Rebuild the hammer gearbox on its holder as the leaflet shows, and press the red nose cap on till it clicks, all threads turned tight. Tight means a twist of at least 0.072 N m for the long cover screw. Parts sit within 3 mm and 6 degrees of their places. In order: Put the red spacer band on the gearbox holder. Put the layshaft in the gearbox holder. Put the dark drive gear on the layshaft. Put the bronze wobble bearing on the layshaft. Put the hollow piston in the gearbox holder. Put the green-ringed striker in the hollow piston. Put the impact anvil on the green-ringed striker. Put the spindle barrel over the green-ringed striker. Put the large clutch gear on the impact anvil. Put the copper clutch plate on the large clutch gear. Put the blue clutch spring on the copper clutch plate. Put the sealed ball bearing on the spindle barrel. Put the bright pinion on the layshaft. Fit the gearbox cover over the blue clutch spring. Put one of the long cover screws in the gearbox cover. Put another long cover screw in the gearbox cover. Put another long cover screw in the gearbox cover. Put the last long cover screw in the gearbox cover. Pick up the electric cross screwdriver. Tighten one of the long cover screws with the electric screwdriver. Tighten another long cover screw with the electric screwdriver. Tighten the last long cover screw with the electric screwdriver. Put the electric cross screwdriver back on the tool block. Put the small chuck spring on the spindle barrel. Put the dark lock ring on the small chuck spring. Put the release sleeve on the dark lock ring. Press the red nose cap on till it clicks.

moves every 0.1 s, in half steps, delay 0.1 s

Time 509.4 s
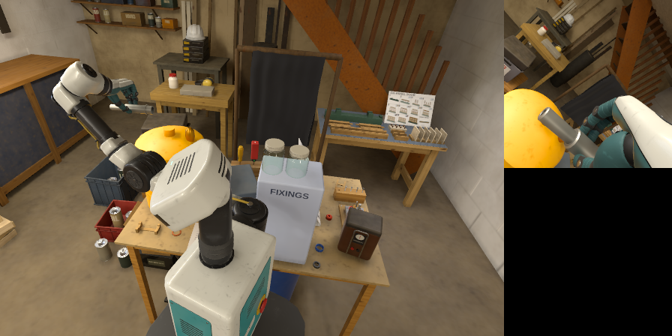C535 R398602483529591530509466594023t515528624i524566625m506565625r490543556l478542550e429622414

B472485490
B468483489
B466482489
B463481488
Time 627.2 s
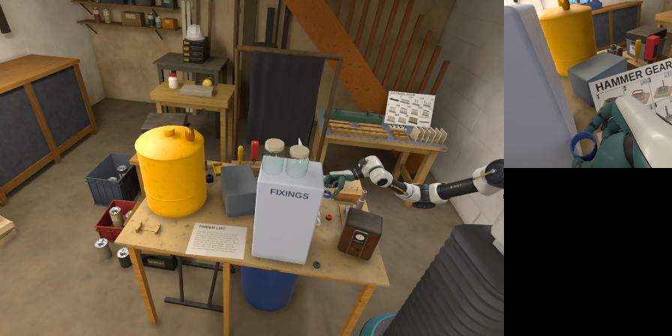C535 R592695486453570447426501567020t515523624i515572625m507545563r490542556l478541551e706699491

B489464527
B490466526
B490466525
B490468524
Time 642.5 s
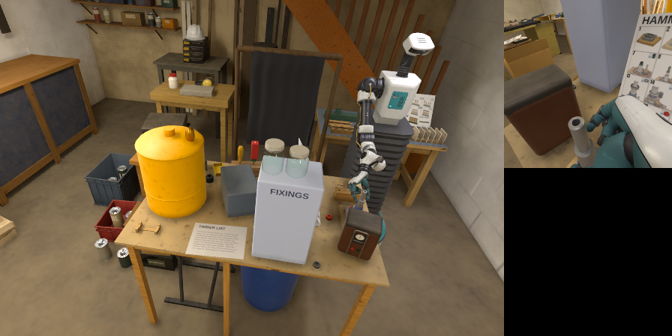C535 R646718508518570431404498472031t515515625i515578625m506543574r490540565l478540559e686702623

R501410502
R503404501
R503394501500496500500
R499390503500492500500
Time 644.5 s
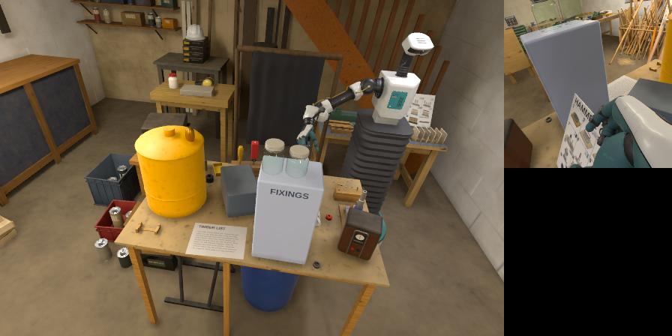C535 R582678549540568438417499444031t515515625i515578625m506543574r490540566l479540559e614675663

R409496561500492500500
R410498560500492500500
R414514558499490498500
R424536552497488499500
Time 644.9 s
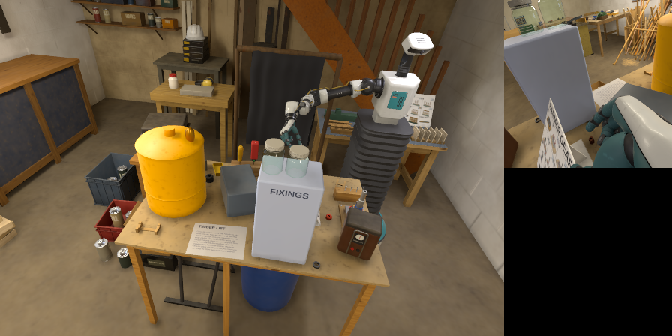C535 R562679562544567441421498439031t515515625i515578625m506543574r490540566l479540559e606658673

R452568533497488499500
R481590516500488500500
R499586503500490500500
R504564500500494500500
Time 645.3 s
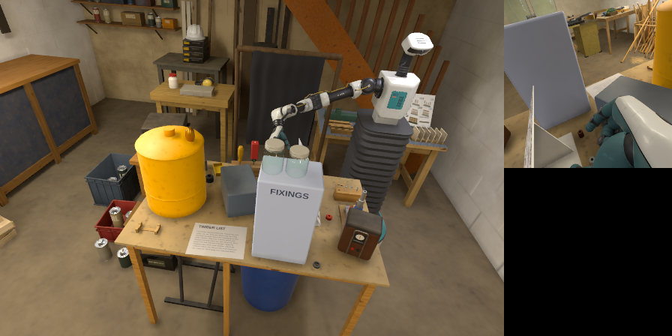C535 R552694568550566444426498433031t515515625i515578625m506543574r490540566l479540559e607662667

R507534500
hold
R503496505501500502500
hold
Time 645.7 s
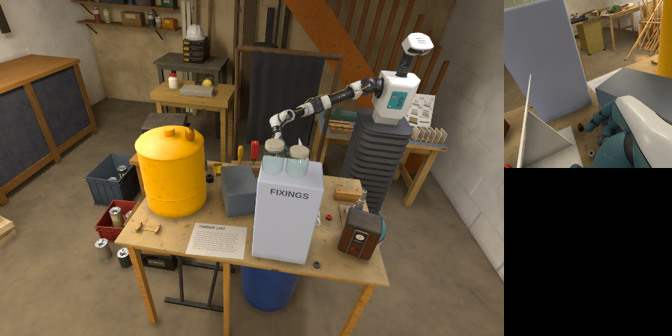C535 R553701568551566444427498431031t515515625i515578625m506543574r490540566l479540559e609666662

hold
Rt500499500i500501500
Rt500494501i500508501
Rt500484501i500518501
Rt500477499i500522499
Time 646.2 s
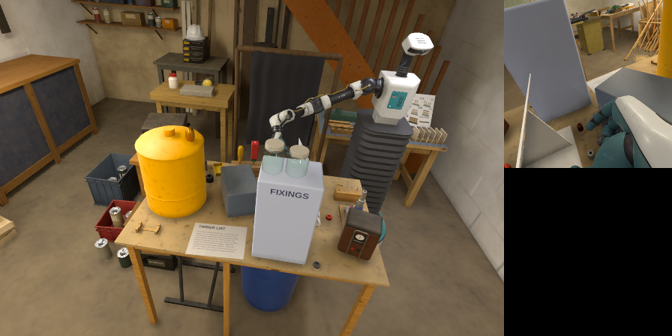C535 R553701568551566445427498431037t515511625i515584626m506543574r490540566l479540559e609666662

Rt500480498i500518497
hold
Rt500495499
hold
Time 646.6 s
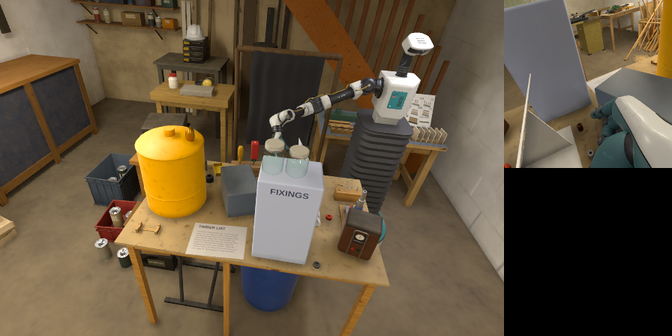C535 R553701568551566445427498431070t515489623i515605624m506543574r490540566l479540559e609666662

hold
B503499499
B509495495
R503498498 B515492492
B515493493
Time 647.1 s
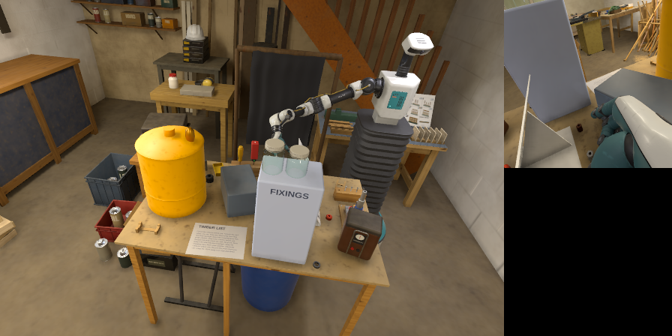C535 R551700568550566444427498432071t515488623i515605624m506543574r490540566l479540559e608666661

hold
hold
hold
hold
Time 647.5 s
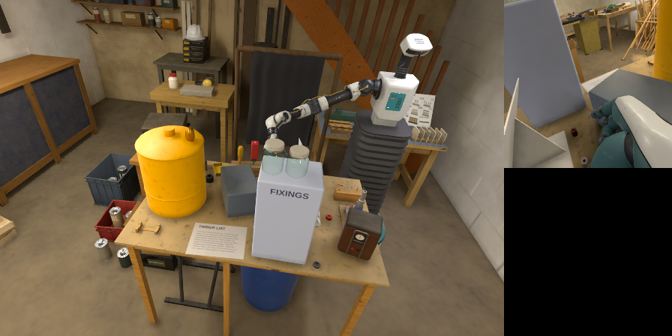C535 R546702565550566444426499432071t515488623i515605624m506543574r490540566l479540559e606666660

hold
hold
hold
hold
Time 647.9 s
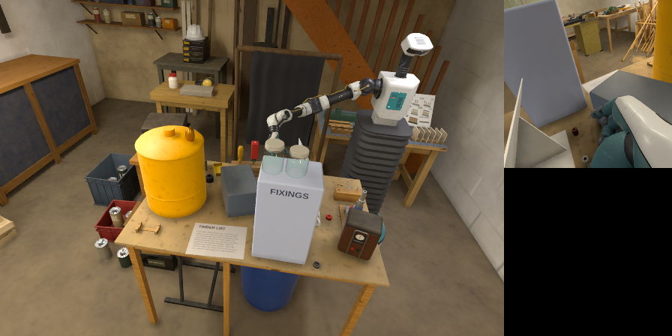C535 R548700567550566444426498433071t515488623i515605624m506543574r490540566l479540559e606666659

hold
hold
R507494503
R505500501
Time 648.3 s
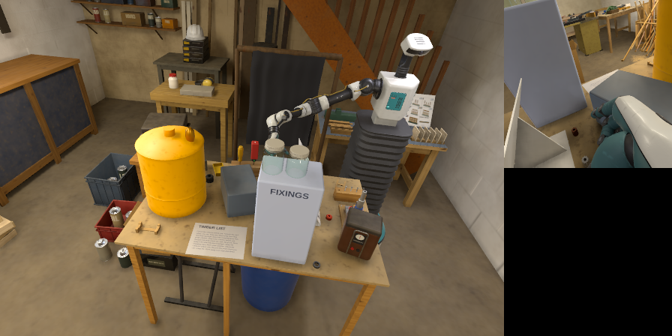C535 R547701566550566444426498432071t515488623i515605624m506543574r490540566l479540559e606666659

R503512501e500514493
R503526501e499530494
R505542501e498544497
R505548501e499546494
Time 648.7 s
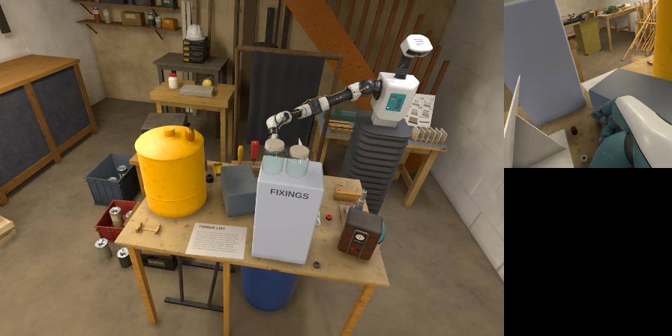C535 R547704566550566444426498433071t515488623i515605624m506543574r490540566l479540559e606669659

R504546502e500544493
R504540502e499542494
R504536502e498540497
R505532501e496538498
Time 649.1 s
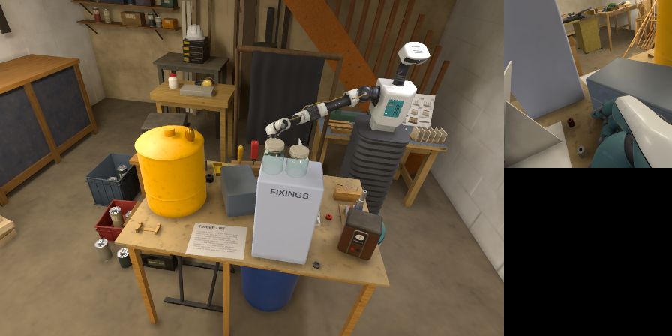C535 R547715566550566444426498433071t515488623i515605624m506543574r490540566l479540559e606678659

R505534501e496538498
R504532502e496538498
R504534502e496538498
R504532502e496536498
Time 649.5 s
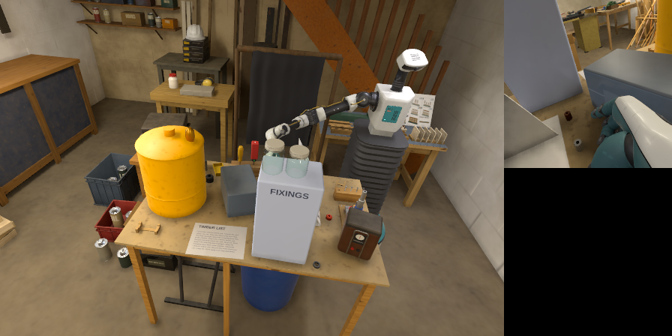C535 R547723566550566444426498432071t515488623i515605624m506543574r490540566l479540559e605686660

R504532502e496536498
R504530502e495536499
R505534501e496538500
R504528502e494534501
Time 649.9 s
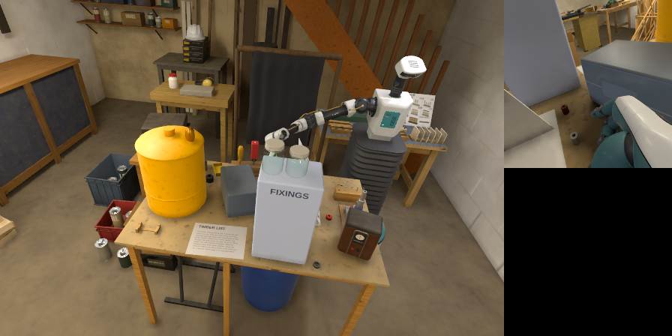C535 R547731566550566444426498432071t515488623i515605624m506543574r490540566l479540559e604693661

R504516502e491524505
R504500502
R504494502
hold
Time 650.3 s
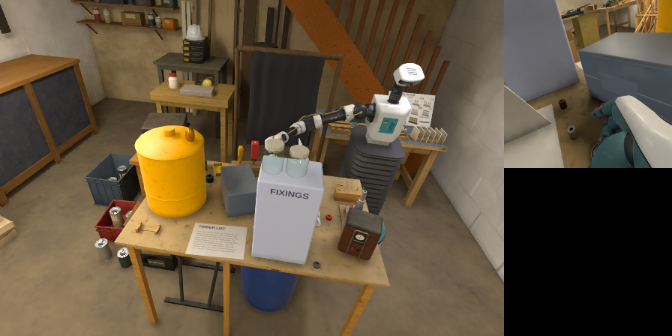C535 R547736566550566444426499433071t515488623i515605624m506543574r490540566l479540559e602697663

hold
hold
R504500502t500503501i500499500
R504508502t500514501i500488501
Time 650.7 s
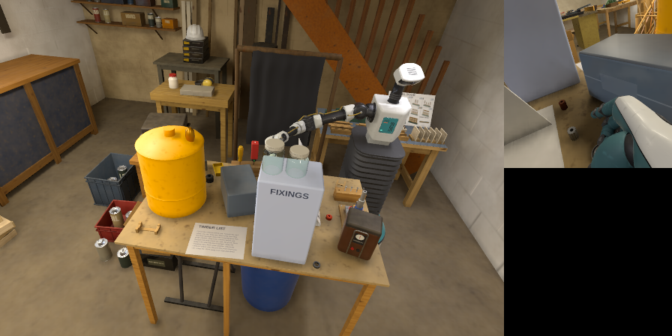C535 R547735566550566444426498433071t515488623i515605624m506543574r490540566l479540559e602697663

R505518504t500513501i500488501
R505514504t500511500i500489499
Rt500508496i500489489
Rt500511489i500488484
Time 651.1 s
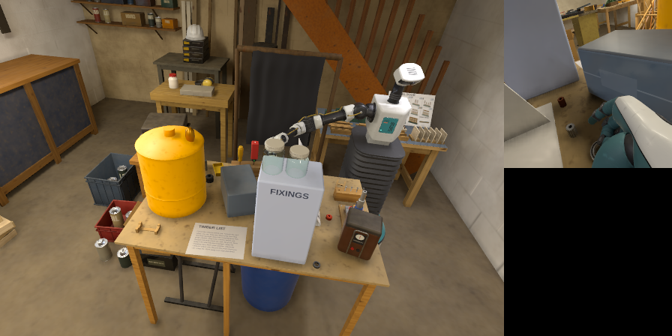C535 R547738566550566444426498432051t515502624i515592625m506543574r490540566l479540559e603698663

Rt501510488i500495494
Rt500505497i500499502m500500499r500500499l500500499
Rt499501495i500499496m500500501r500500501l500499500
Rt499501497i500499498m500500501r500500501
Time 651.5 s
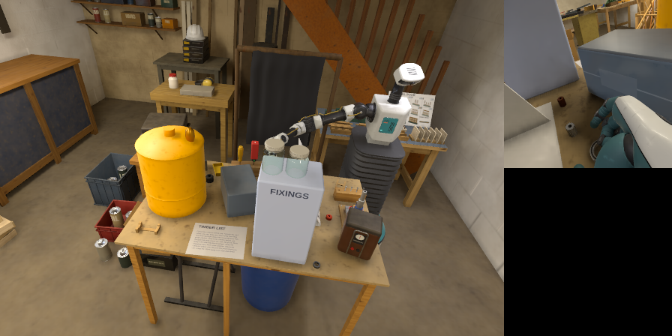C535 R547738567550566444426498433034t516514614i515582616m506543574r490540566l479540559e603698663

Rt500504495i501497498m500500499r500500498l500500499
Rt500499500i500501500m500501500r500500499l500500501
Rt500501500i500497498m500500499r500500499l500500499
Rt500497501i500502500m500500501r500500501l500500501
Rt500502499i500498500m500500499r500501500l500500499
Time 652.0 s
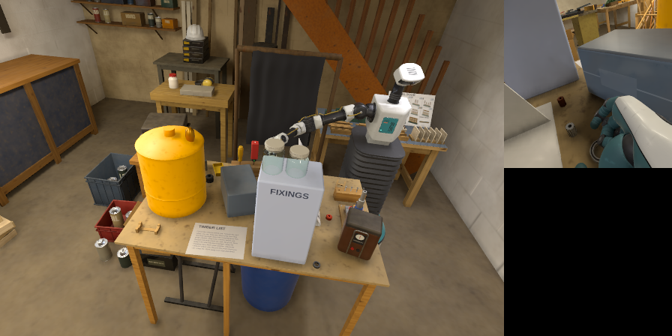C535 R547738567550566444426498433031t515515611i515578612m506544574r490540565l479539559e603698663

Rt500499500i500501500m500500501r500500501l500500501
Rt500503499i500497498m500500499r500500499l500500499
R505496501t500504499i500496498m500500497r500500497l501500497
Rt500505499l501501497
Rt500497499i499504500m500500502r500500502l500500502
R505494504t500496498i499505499r500500502l500500502
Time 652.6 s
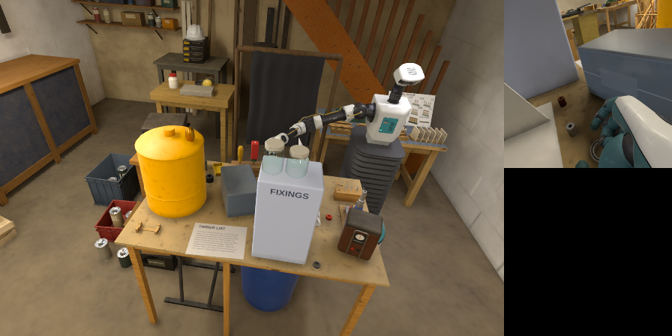C535 R548738566550566444426498433026t515518610i516575610m507544571r490540563l479539557e603698663

Rr500500502
Ri500501499r500500501l500500501
hold
R502502499502502503500
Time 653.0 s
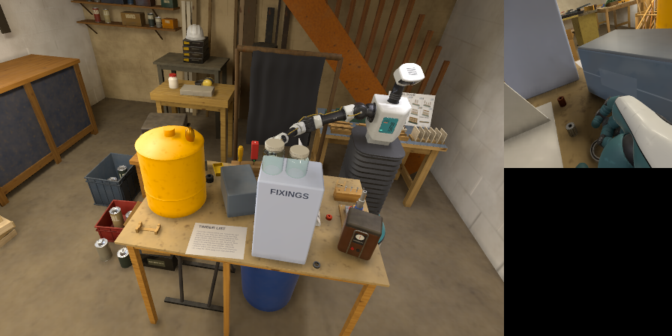C535 R548738567550566444426498433032t515515608i515580609m506544574r490540566l478539559e603698663

R496510498508504505500
R492518498511508507500
R489520497512510509500
R489524497512512509500
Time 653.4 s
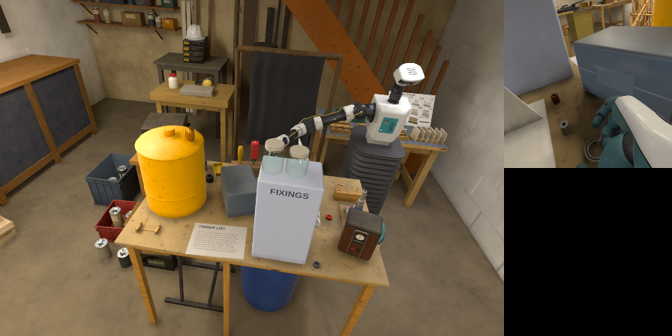C535 R546742566545571446424499435032t515515608i515580609m506544574r490540566l478539560e604700662

R488524496512512509500
R490524494513512511500
R488524496515512510500
R488522496514510508500
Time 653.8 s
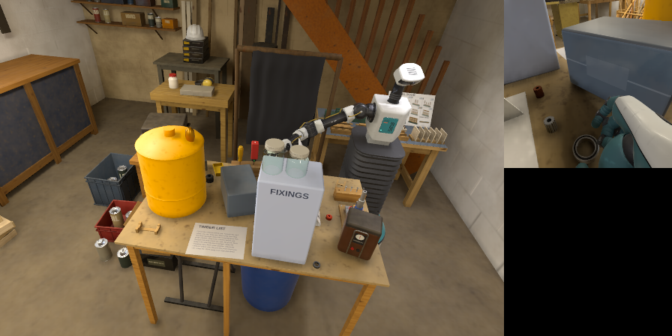C535 R542748565536579450419500442032t515515608i515580609m506544574r490540566l478539560e606705658

R491522496511510507500
R493514497509506507500
R500504500505504504500
hold
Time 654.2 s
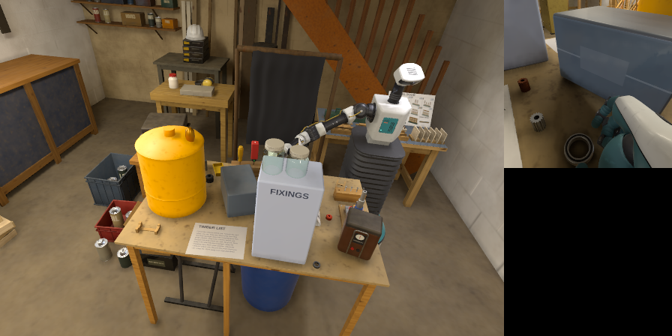C535 R539753564530584454416500446032t515515608i515580609m506544574r490540566l478539560e608709652

hold
hold
R506510494
R509524488
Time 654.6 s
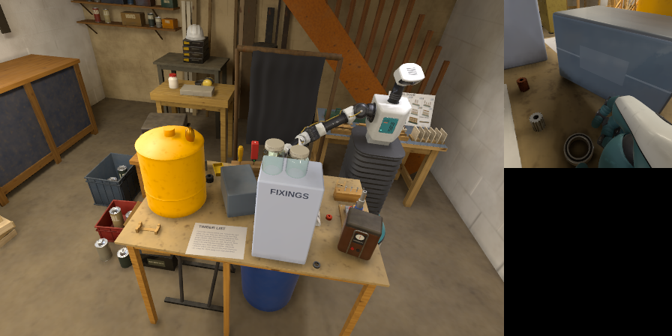C535 R540753564529584454415500447032t515515608i515580609m506544574r490540566l478539560e609710652

R511528484
R509522488
R509512492
hold
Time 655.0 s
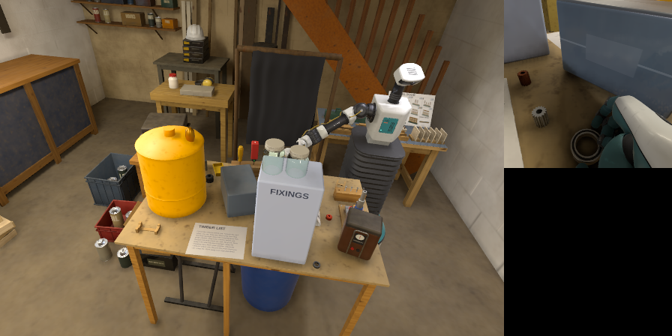C535 R541759561529584454415500447032t515515608i515580609m506544574r490540566l478539560e611712647

hold
hold
Rt501505498i501495498
hold
R504496502
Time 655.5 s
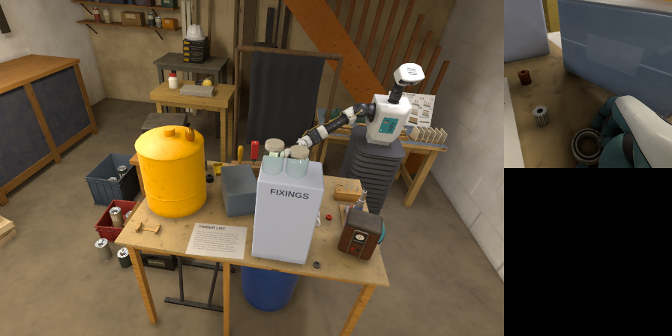C535 R541759560529584454415500447030t516516608i516579609m506544574r490540566l478539560e611713647

Rt500500499i501495500
Rt500501500i500499500
Rt500505499i500496499m500500498r500500498l501500498
Rt501508499i501494498m500500497r500500497
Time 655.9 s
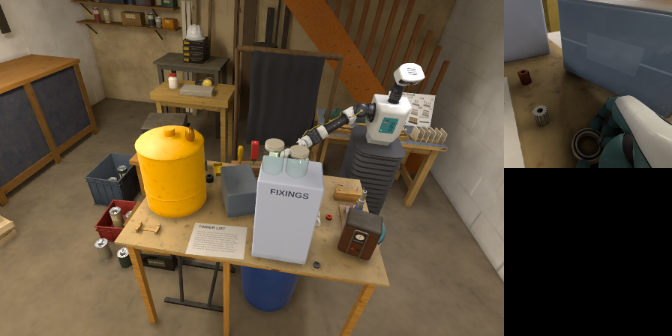C535 R541759561529584454415500447026t516518606i517574608m507543574r490540566l478539560e611713647

Ri501493498m500500497l501500497
R504490502t501508498i501492498m500500497r500500497
R504480502m500500497r500500497l501500497
R504472502t500508498m500500497r500500497
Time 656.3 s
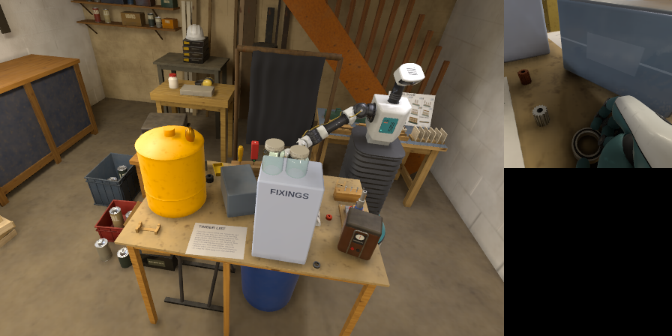C535 R541759561529584454415500447024t517519607i516574607m507544571r490540563l479539557e611713647

R504470502m500500497r500500497l500500498
R504474502m500500497r500500497l500500498
hold
Rm500500497r499501498l500501498
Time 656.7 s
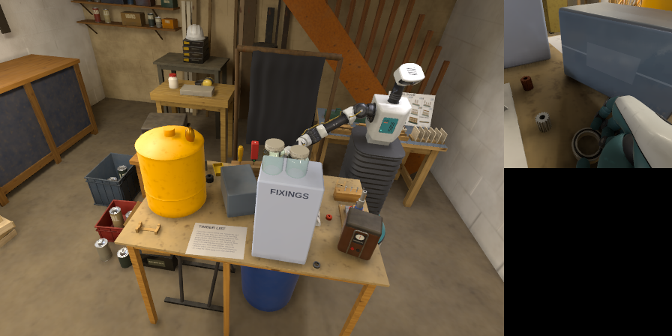C535 R541754561529584454415500447024t516519607i516574607m507544567r491540559l479539554e610712649

R503496501
hold
Rm500501498r500501499l500501499
R504492502498498501500
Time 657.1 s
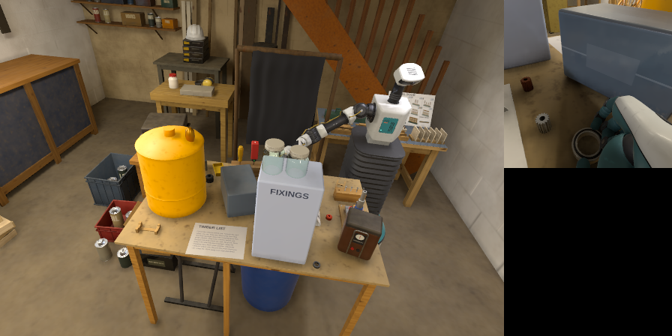C535 R541754561529584454415500447024t516519607i516574607m507544564r490541557l479540552e610711649

R508484505493498497500
R512474509490496492500r500502499l500501500
R514466512487494489500
R514462512486494488500
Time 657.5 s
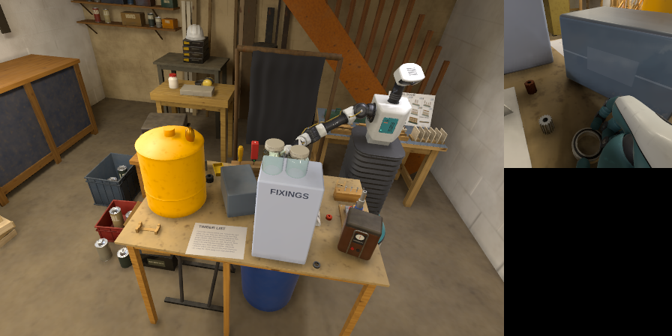C535 R542752561532581451416501446025t516519607i516574607m507545562r490542556l478541551e609710652

R514462512486494488500
R516464511485494486500
R516464511483494487500
R516464511483494487500
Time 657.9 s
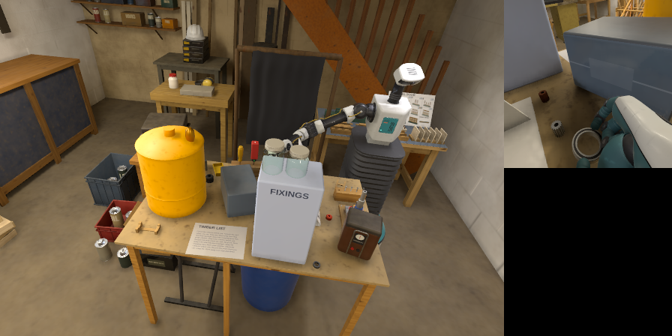C535 R545745563541572445419502442025t516519607i516574607m507545562r490543556l478542551e606705658

R516464511486494488500
R516464511486494488500
R513462511488496488500
R512464509490496492500
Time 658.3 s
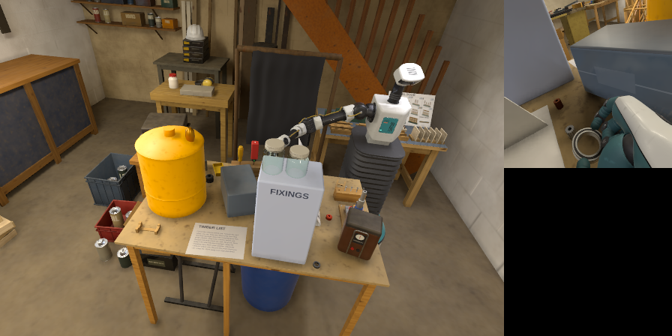C535 R548738564550562439421503438025t516519607i516574607m507545562r490543556l478542551e603699663

R509474504
hold
R504494502
hold
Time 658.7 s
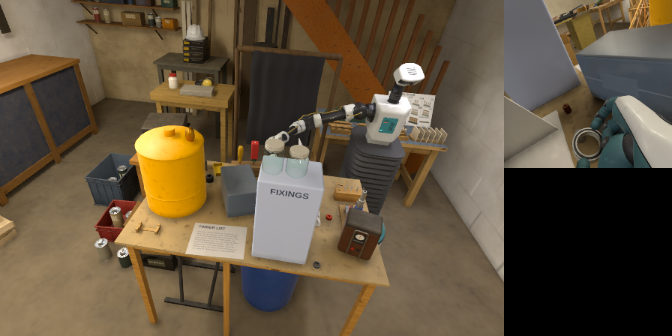C535 R549734565553557438423503437025t516519607i516574607m507545562r490543556l478542551e602696665

hold
R504492502
R504480502e503494493
R504466502e505482492
R505450504498500501500e507472491
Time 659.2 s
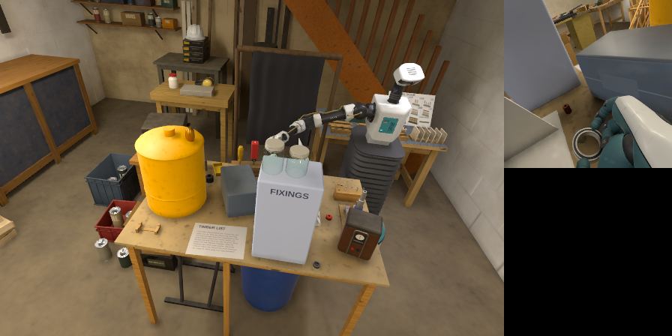C535 R549733565554557438423503437025t516519607i516574607m507545562r490543556l478542551e602695665

R507444503e507466491
R504436502e505460492
R504444502e505464492
R504456502e506470490
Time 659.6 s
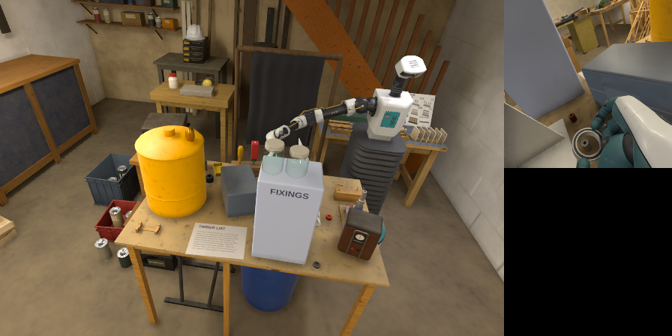C535 R549721565553557437423503437025t516519607i516574607m507545562r490543556l478542551e603687665

R504460502e507470489
R504454502e506464490
R504452502e506462490
R505454501e506464487
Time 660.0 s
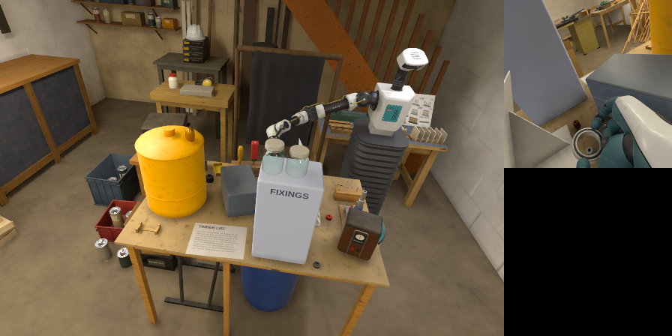C535 R549712565553557437423503437025t516519607i516574607m507545562r490543556l478542551e604679664

R505454501e504462488
R504454502e504460488
R504456502e506462487
R503464501e505464485
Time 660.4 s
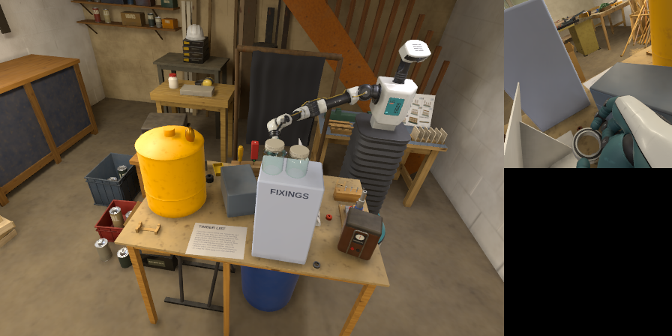C535 R549703565553557438423503436025t516519607i516574607m507545562r490543556l478542551e605671663

R504476500e505474485
R505488501502500499500
hold
hold
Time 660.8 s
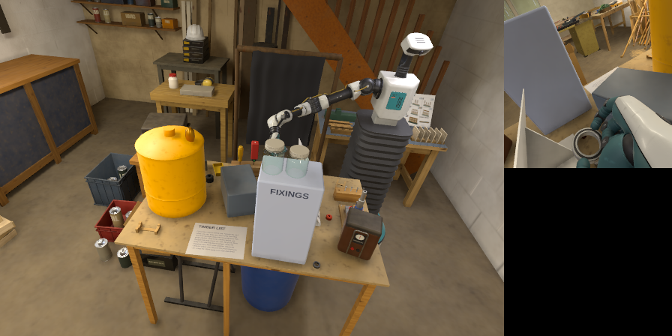C535 R549699565554557438423503437025t516519607i516574607m507545562r490543556l478542551e606665662

R503492501
hold
hold
R516482495
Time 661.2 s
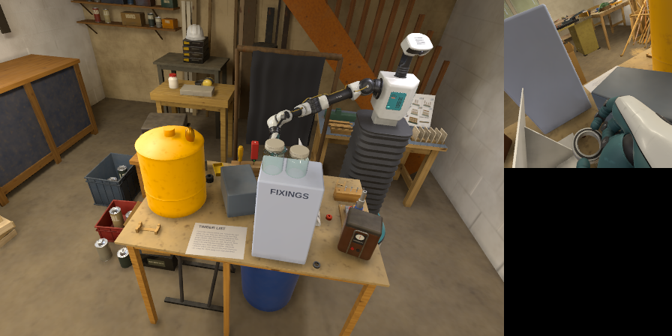C535 R549699565554557438423504437025t516519607i516574607m507545562r490543556l478542551e606666661

R531462486502502503500
R547440474505502504500
R565424464506500506500
R577422457506500506500
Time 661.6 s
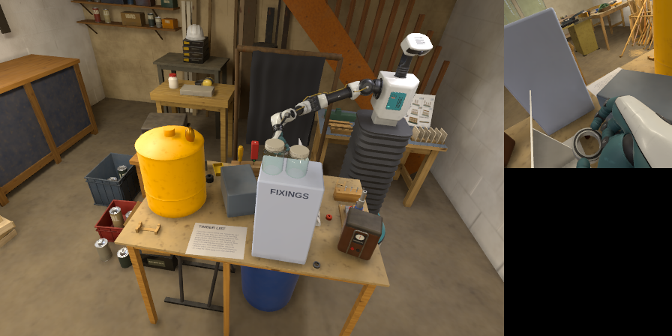C535 R554693562552559439422504437025t516519607i516574607m507545562r490543556l478542551e605664666

R583428453507502508500
R588442448507502508500
R594456444506500506500
R598472442506500506500
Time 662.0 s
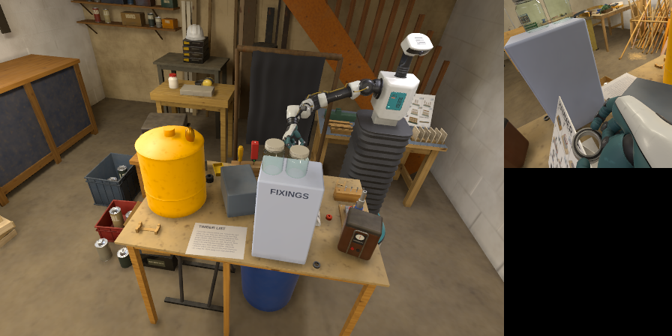C535 R570679553548565441422502438025t516519607i516574607m507545562r490543556l478542551e605664667

R600484438506502506500
R600492438506502506500
R602494437507500508500
R601494440507500508500
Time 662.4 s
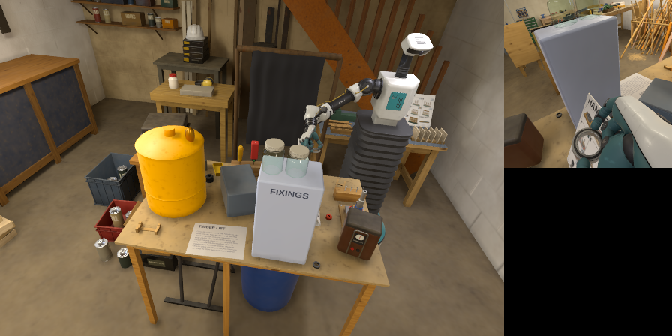C535 R590676540545569444421502439025t516519607i516574607m507545562r490543556l478542551e615680651

R601494440507500508500
R601500440507502508500
R601504440509502507500
R599518443509502507500
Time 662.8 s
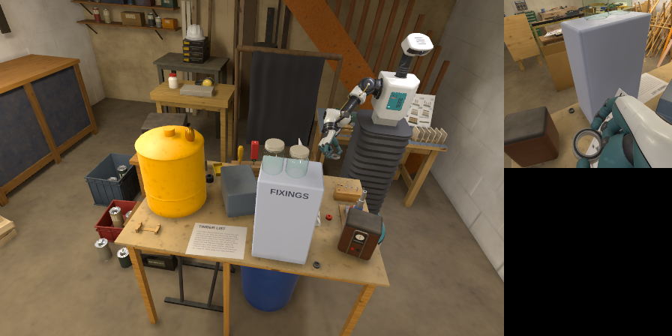C535 R611676527541574447420501439025t516519607i516574607m507545562r490543556l478542551e636690628

R594532446507500508500
R587550451507500508500
R577564454507502508500
R571576460507502508500
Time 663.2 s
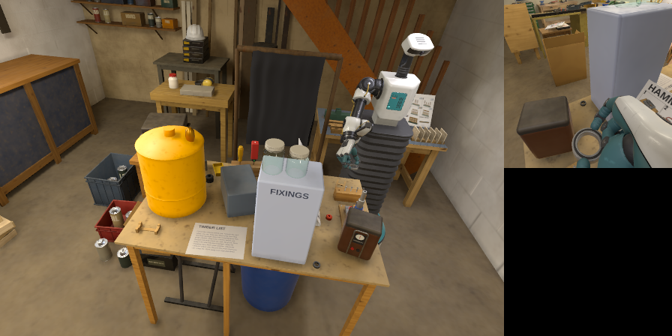C535 R630683516537579451420500440025t516519607i516574607m507545562r490543556l478542551e659693614

R565582464507502508500
R556574469506502506500
R546560475
R529536485502500503500
